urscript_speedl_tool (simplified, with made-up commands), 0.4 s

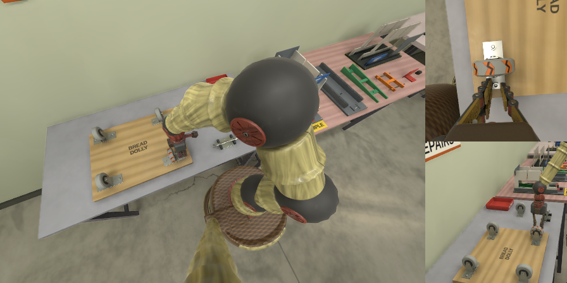R -169 737 278, -8 100 -3, -36 0 93, 21. Camera 800, 0 91 42, 100 0 0

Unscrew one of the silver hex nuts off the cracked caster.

speedl(in_tool([-0.004, -0.001, 0.000, -0.01, 0.01, 2.20]), a=5)
rq_move(215)
